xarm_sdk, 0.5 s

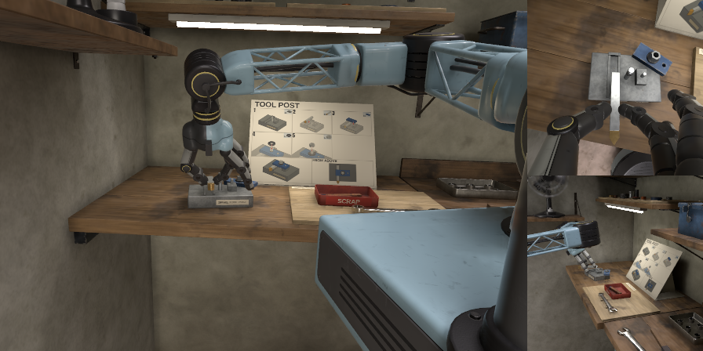R 740 294 90, 46 -9 -88, -8 -100 6, 10, tips 0 -18 175, 30 94 176, 0 15 178, -30 95 176. Base. Camera -182 380 326, 94 -23 -24, -23 -97 4
arm.set_servo_cartesian([740.2, 293.5, 90.5, 176.4, -27.6, -3.0])
arm.set_gripper_position(54)
arm.move_thumb(0.0, -17.8, 175.2)
arm.move_index(30.3, 94.0, 176.0)
arm.move_middle(0.0, 15.2, 177.6)
arm.move_ring(-30.3, 94.8, 176.2)
base.move(0.0, 0.0, 0.0)

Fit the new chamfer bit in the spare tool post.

arm.set_servo_cartesian([784.3, 292.8, 81.5, 176.7, -27.8, -3.0])
arm.set_gripper_position(0)
arm.move_thumb(0.0, -1.8, 168.2)
arm.move_index(30.3, 94.0, 175.9)
arm.move_middle(0.0, -10.7, 165.5)
arm.move_ring(-30.3, 95.3, 176.2)
